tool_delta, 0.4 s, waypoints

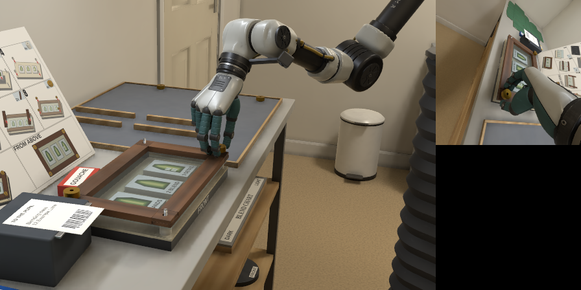R 15 365 966, -1 100 1, -53 0 -85, 31, tips 15 24 124, 23 70 125, 6 70 125, -10 40 65, -21 39 59. Base. Camera 434, 1 35 94, 100 -3 0

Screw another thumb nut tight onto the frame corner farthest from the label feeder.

R500501499500501404501t500500500i500500500m500500500r500500501l500500500 B500500500
